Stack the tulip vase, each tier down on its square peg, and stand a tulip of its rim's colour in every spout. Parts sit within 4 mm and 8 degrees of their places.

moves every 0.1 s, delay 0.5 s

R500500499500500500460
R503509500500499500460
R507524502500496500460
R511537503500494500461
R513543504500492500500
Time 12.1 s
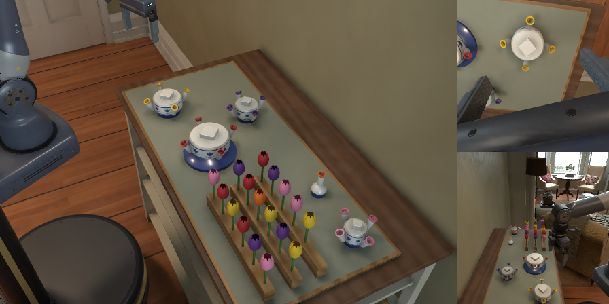C545 R440692566499600500424499565110e376607518

R514545504500490500500
R513546503500489499500
R513546503501489499500
R512544503501490500500
R511546502500490500500
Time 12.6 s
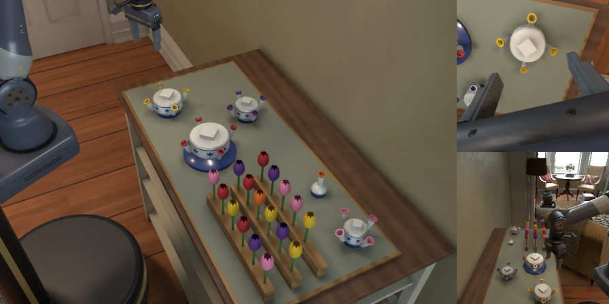C545 R444706568499600500419499559072e383610523

R510545502500490499500
R507541502500492499500
R504533501500495499500
R501521500
hold
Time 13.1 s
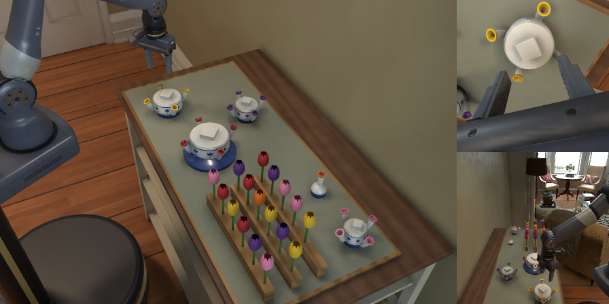C545 R450729569499600500410499543060e395616531

hold
hold
hold
hold
hold
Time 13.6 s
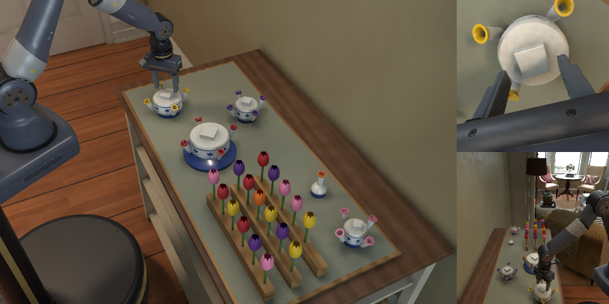C545 R453747570500600500406500534060e406625538

R500499499
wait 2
R499501499
R499508499
R499516499501500501500
R499516499
R500511499500500500500
hold
R500501500
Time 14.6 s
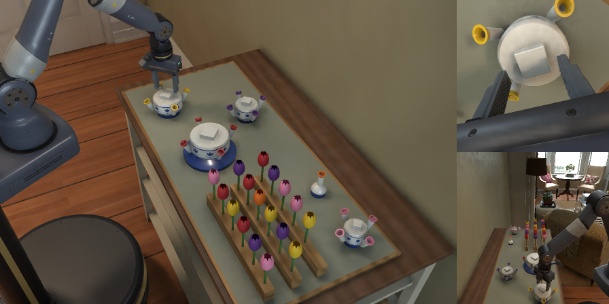C545 R453747570500600500406500534060e406625538

hold
hold
R499499499500500500469
hold
hold
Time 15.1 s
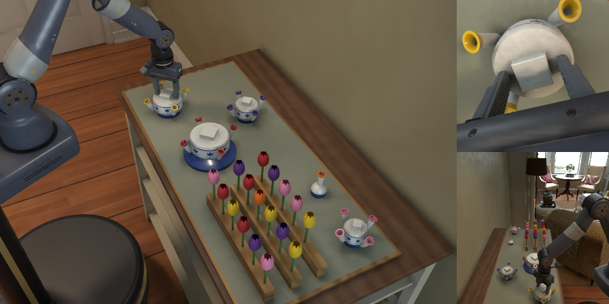C545 R453753570499600500406500534060e409628540

hold
hold
hold
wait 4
R500497500
R501487499500501500500
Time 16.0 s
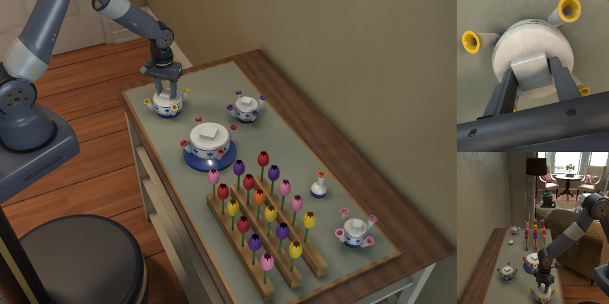C545 R452753570499600500406499534038e409628540

R503474496500503500500
R509465485500507500500
R516461474500510500500
R522463466501514500500
R525468463500516500500
R526471460500517500500
R527473459500518499500
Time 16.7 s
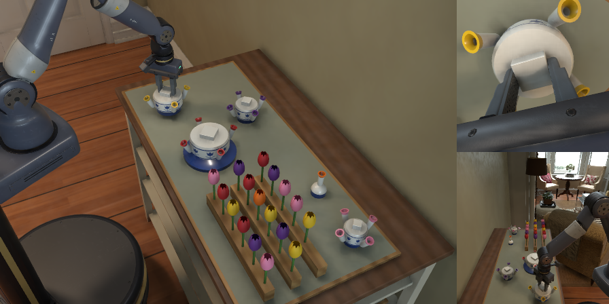C545 R454747569499600500407499537038e406624536

R528475458500519499500
R528479458500518500500
R529483457500518500500
R529488456499517500500
R529497456499516500500
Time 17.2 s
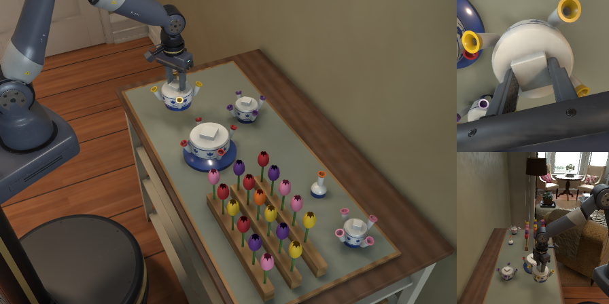C545 R465731552499600500419499558038e404620525

R526506460500513500500
R519514471500509499500
R510518484500506499500
R503512494
R500503499500501500500
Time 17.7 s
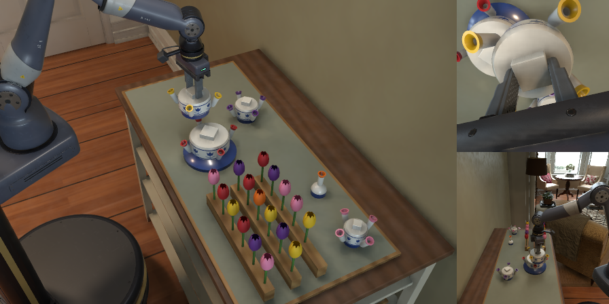C545 R483721527499600500446499584038e411622514

hold
hold
R499498500
hold
R498498500
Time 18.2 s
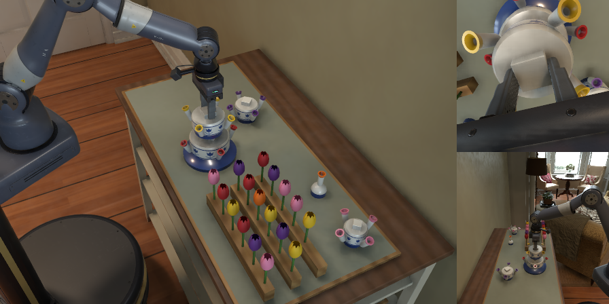C545 R490728516499600501457499590038e418627510

hold
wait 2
R499499500
R499501501
R499503501
R499504501
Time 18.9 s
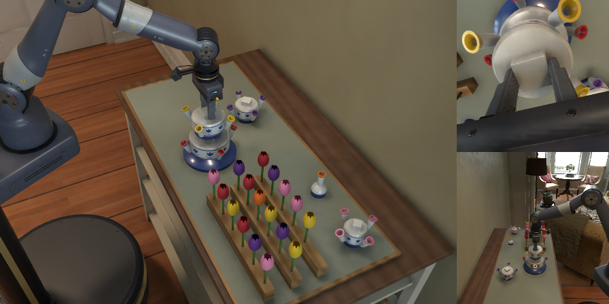C545 R490728516499600501457499590038e417627510

R499504500
R499504500
R499504499
R499503499
R499502500
R499501500
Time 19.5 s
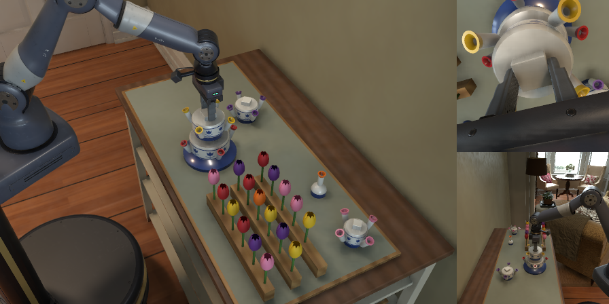C545 R490731517499600500457499590038e418627511

R499500500499499500500
hold
R499499500500500500500
hold
hold
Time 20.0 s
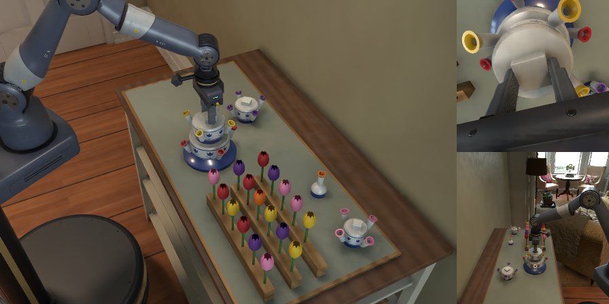C545 R490733517499600501457499590038e420628511

R499500500500500500512
hold
hold
hold
R500492501500499500500
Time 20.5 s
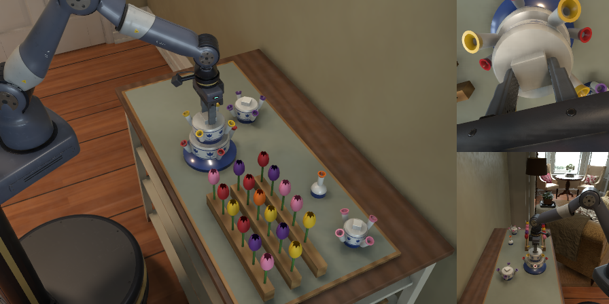C545 R490733517499600500457499590038e420628511

R501479502500498500500
R507472511501494499500
R517476524502489498503
R524487534502485498500
R527499538503483497500
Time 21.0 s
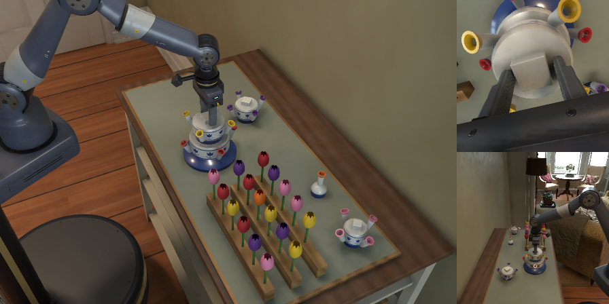C545 R490733517499600500457499590050e420629511

R527508538504482497500
R526513536504481497500
R524516534503481496500
R523519533504481496500
R523523533504482497500
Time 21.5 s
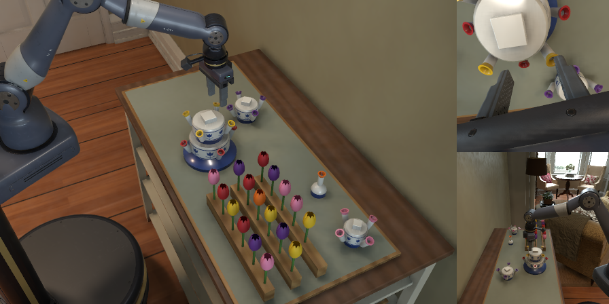C545 R500724530502600504438498578053e422631516

R523527534504482497500
R519529530503484497500
R513530521502488497500
R507523512502493498500
R502510504
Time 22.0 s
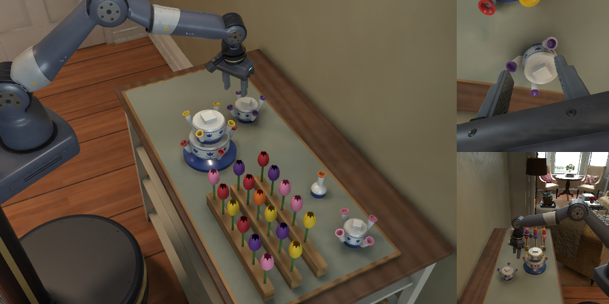C545 R513734549504599512414497552053e433647524

hold
hold
hold
R500508502
R501516503500500499500
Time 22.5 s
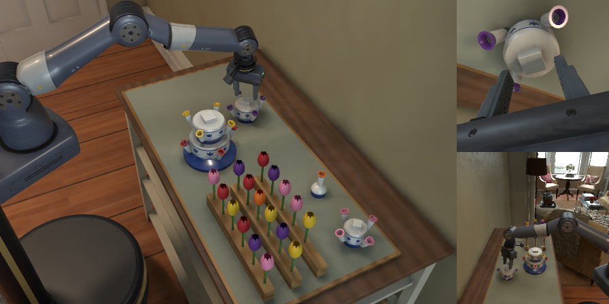C545 R520747560505598517406499534053e440661528

R500516503
R500509501
R499505500
R499501500
hold
hold
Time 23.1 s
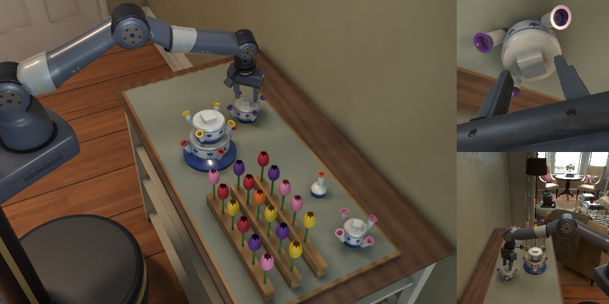C545 R520750561505598517406499535053e440663529

R499499499500500500468
hold
hold
hold
hold
hold
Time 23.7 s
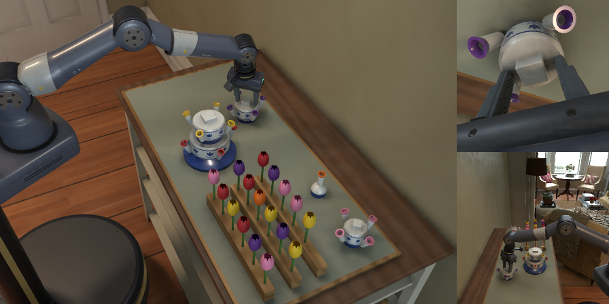C545 R520753561506598517406499535053e441665529

R499496500
R499485499
R498471497
R495459489
R492452480
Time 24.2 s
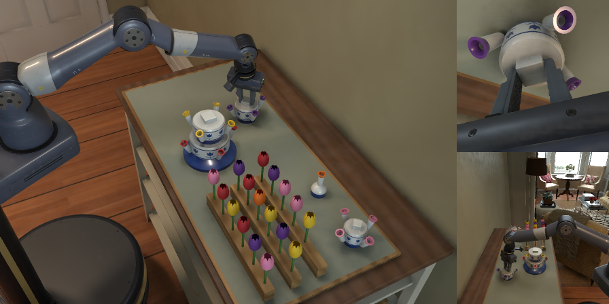C545 R520753561506598517406499535030e441665529

R489450474
R486453471
R484456468500499500500
R482457467
R478461466
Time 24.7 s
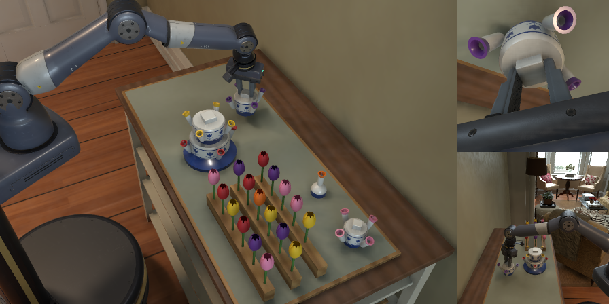C545 R519741558506598517406500535030e439659528

R475465465
R470471464
R467478463
R465490463
R466502466
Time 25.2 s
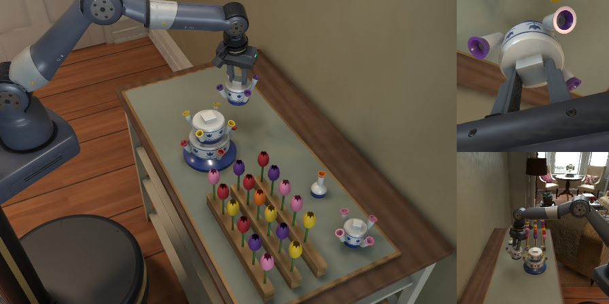C545 R510715540506598517406500534030e426636517

R475512477
R487516488
R495512495
hold
hold
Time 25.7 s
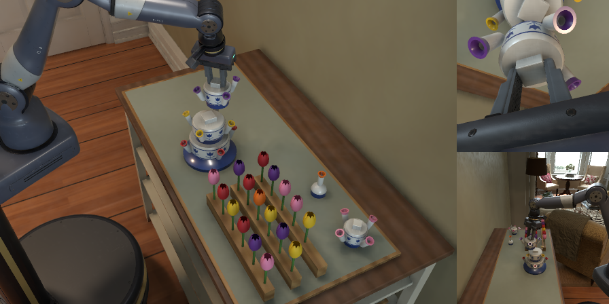C545 R495707522506598517406500534030e413623509

hold
R500500501500499500500
R500502501
R500504500
R500504500
R499504500
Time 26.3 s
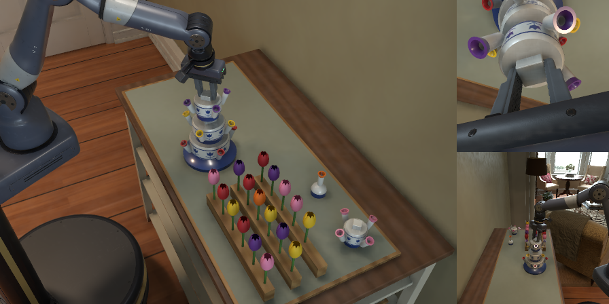C545 R490712517506598517406499534030e409620506

R499504500
R499504500
R499503500
R499503500
R499502500
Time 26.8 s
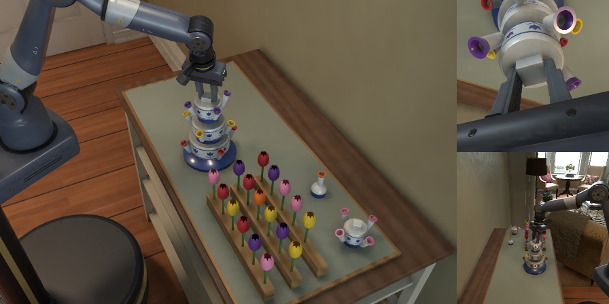C545 R491715517505598517406499533030e411621506

R499501500
hold
hold
R499500500500500500512
hold
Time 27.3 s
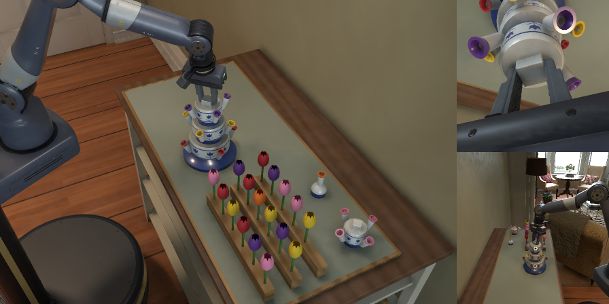C545 R491717517505598517406499533030e411622506

hold
hold
R499493499
R499482499
R499474498
R499471498
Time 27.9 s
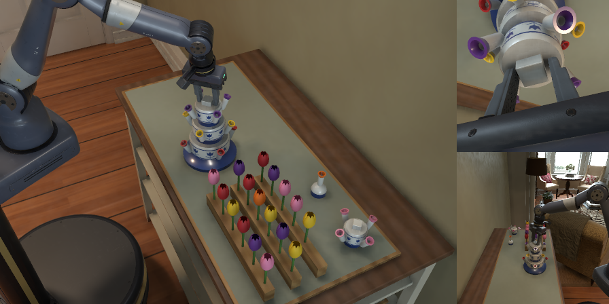C545 R491718517505598517406499533042e412622506

R499478498
R499490499
hold
hold
hold
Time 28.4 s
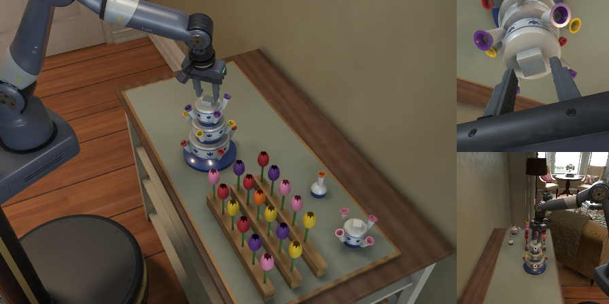C545 R490710517505598517406500533042e408619506

B498494500
B494485500
B489473500
R500499498 B484463500
B481455500
B479449500
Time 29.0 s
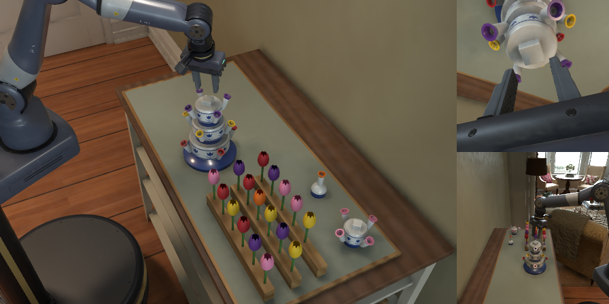C545 R490706516505598517406500533042e408619505

B477443500
R500500499 B475440500
B475440500
B475441500
B477443500
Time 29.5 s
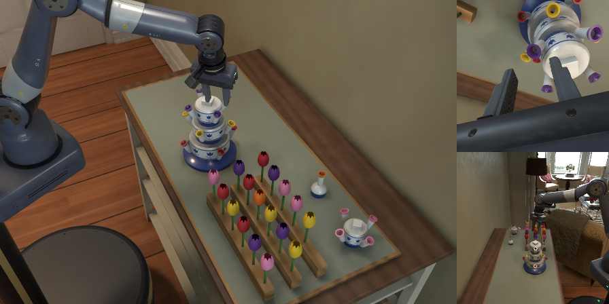C545 R499705499505598517406499533042e415619491

B479449500
B482456500
B485465500
B489475500
B494485500
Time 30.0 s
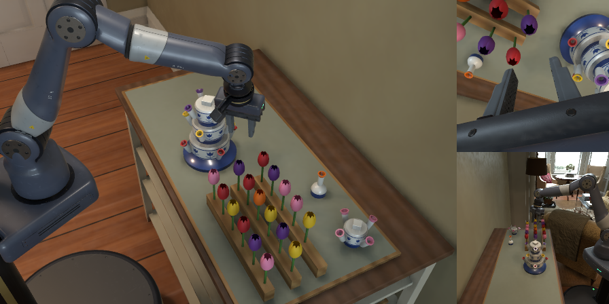C545 R517706465505598517406499533042e434619454

hold
hold
hold
hold
hold
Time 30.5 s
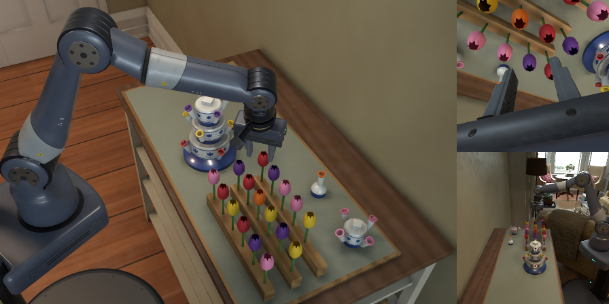C545 R525706448505598517406499533042e442619438

hold
hold
R512505498501507498503
R524511495501514497500
R529514494502517497500
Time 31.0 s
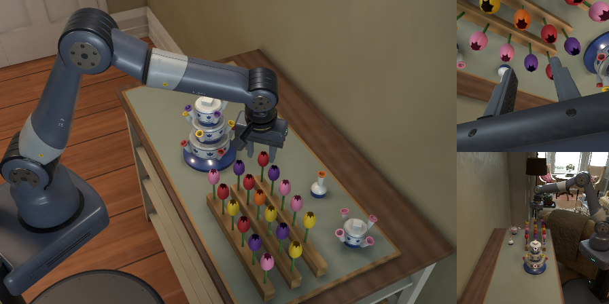C545 R525706448505598517406499533042e442619438

R527513495502518496500
R525511495502518495500
R523510495502518495500
R522510495502518495500
R521510496502518496500
R521509496502518496500
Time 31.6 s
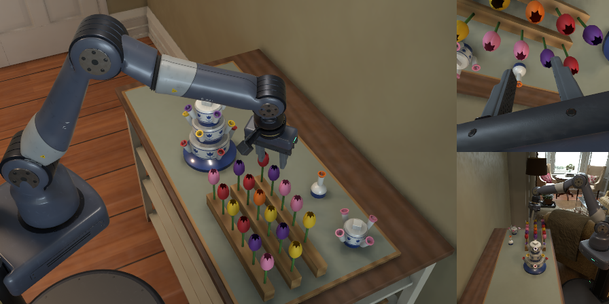C545 R535710447512598517414502551045e449624437

R521510496502518495500
R520510495502518495500
R519509495502518496500
R519509495501518496500
R519510495501518496500
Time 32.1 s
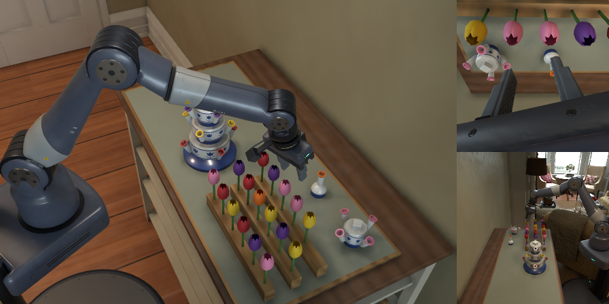C545 R546716445524596515434505575045e454628437

R519510495502518495500
R519510495502518495500
R519510495502518496500
R519511495502518496500
R520512494502518495500
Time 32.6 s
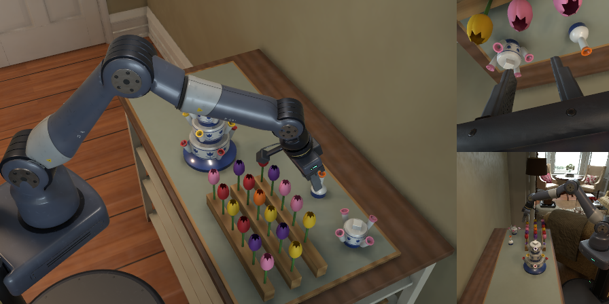C545 R559722442536593506466506594045e460634438

R520514494502518495500
R521516493502518496500
R521517493501517496500
R519519494501515496500
R514518495501511497500
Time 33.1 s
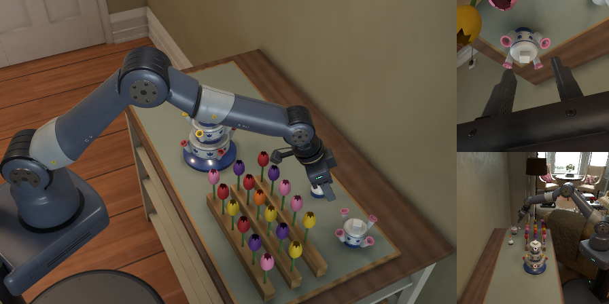C545 R570728439543590496500504600045e467643440

R507511497501506498500
hold
R499498500
hold
R500501499
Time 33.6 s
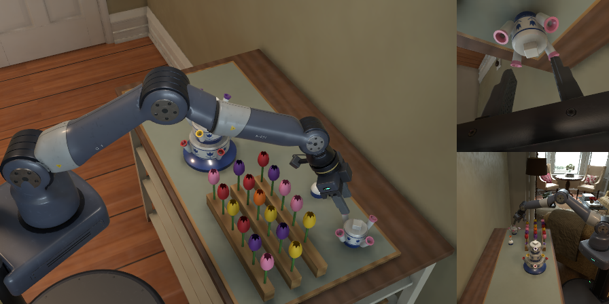C545 R580737436546587486528501596045e474654441

R505510496
R510520494
R512523494
R510519496
R507514497
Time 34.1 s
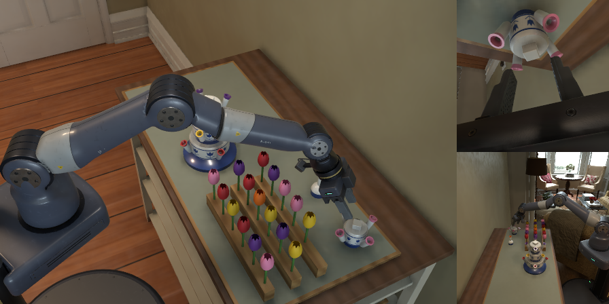C545 R582740435547587484533499594045e476658441

R504509497
hold
R500500499
hold
R499499500
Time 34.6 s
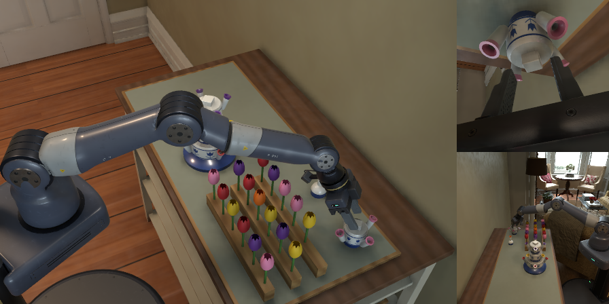C545 R588750433547587484533499594045e481671440

hold
hold
hold
R498498500
hold
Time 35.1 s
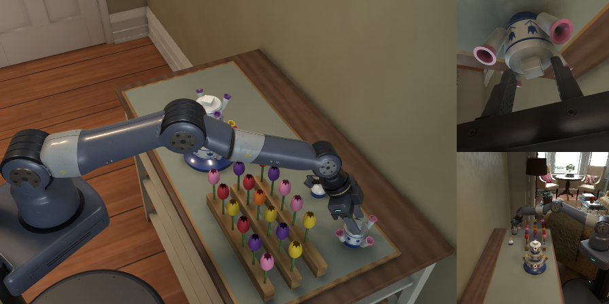C545 R589752432547587484533499594045e481673440

R499498500
hold
hold
R499499500500500500468
hold
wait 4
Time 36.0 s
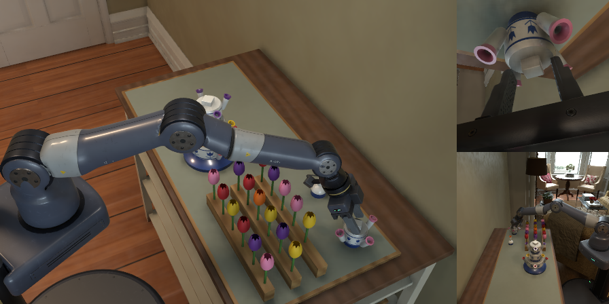C545 R589752432547587484533499594045e481672440

R498492501
R497480501500499500500
R493467507500497500500
R484462516500496500500
R475463526500495499500
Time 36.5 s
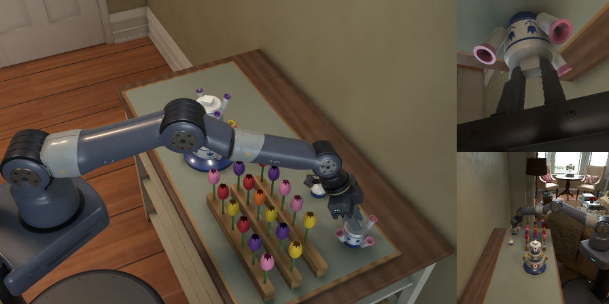C545 R589752433547587484533499594022e481672440

R469467531500493500500
R466469534500492500500
R464471534500492500500
R463474533500492500500
R463474534500491500500
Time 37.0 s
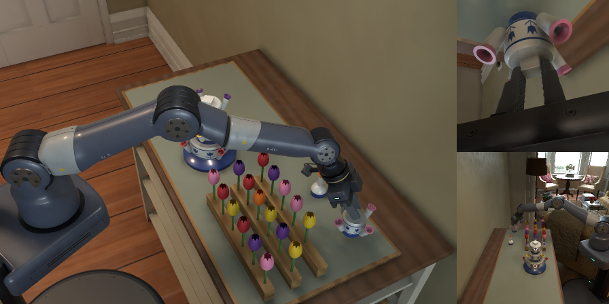C545 R584739437548587486529500596021e475656442

R463474534500491500500
R461474533500490501500
R462475531500490501500
R461475532500490500500
R461475532500490500500
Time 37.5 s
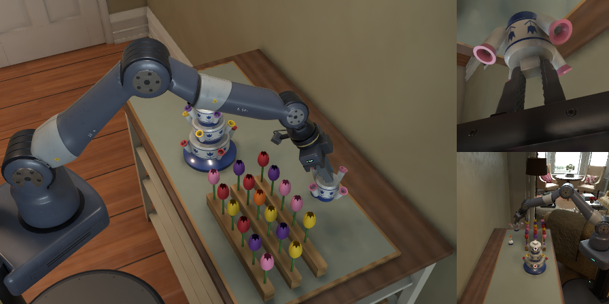C545 R566724455550587493515500599021e459634448

R461475531500490500500
R461476531500490500500
R460475532500490500500
R460476531500490501500
R460477531501491501500
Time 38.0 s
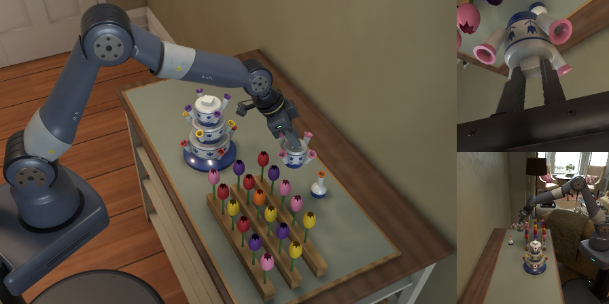C545 R545711473550587502496500600021e441620452

R460479532501491500500
R460480533500491500500
R459483534500492500500
R458486535500492500500
R460492533500493500500
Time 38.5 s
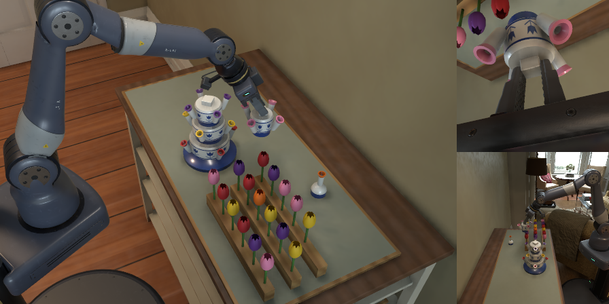C545 R523698489548587511478500598021e423611451

R463500532500494501500
R471509526501495501500
R484517515501496500500
R493516506
R498508501500499500500
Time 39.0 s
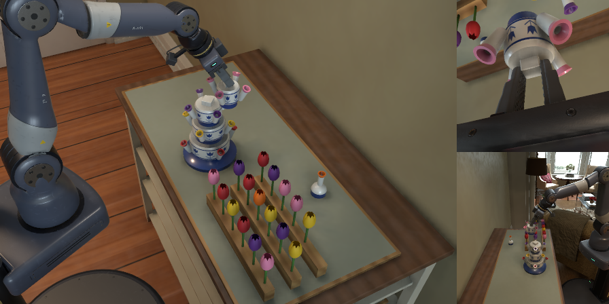C545 R501689507547587518463500593021e409607450

hold
R500499499
hold
hold
hold
